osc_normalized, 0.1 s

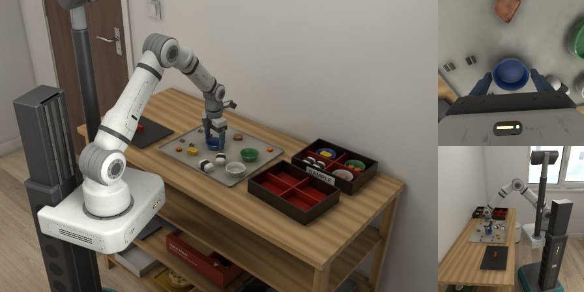R 190 555 32, 0 0 -100, 86 -50 0, 87. Base. Camera 912 -1049 1073, -34 78 -52, 92 40 0

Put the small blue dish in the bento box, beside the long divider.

[0.000, 0.000, 0.000, 0.000, 0.000, 0.000, -0.32, 0.000, 0.000, 0.000]
